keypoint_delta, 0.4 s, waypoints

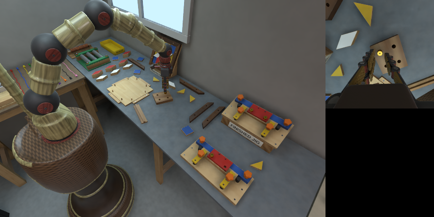R 10 750 941, 1 100 1, -4 1 -100, 28. Base. Camera 820, -1 71 70, 100 1 0

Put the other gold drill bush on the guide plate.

R501526500501500499501500499 B500500500
